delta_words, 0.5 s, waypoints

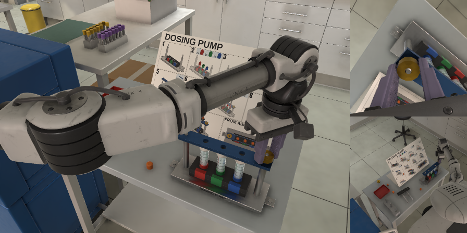R 194 433 428, -1 100 -2, -92 -1 -39, 29. Base. Camera 579, -1 61 79, 100 1 0

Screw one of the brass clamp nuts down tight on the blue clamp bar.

R left 1 down 2 tipnear 1 cw 63 tipright 1 close 8 B500500500
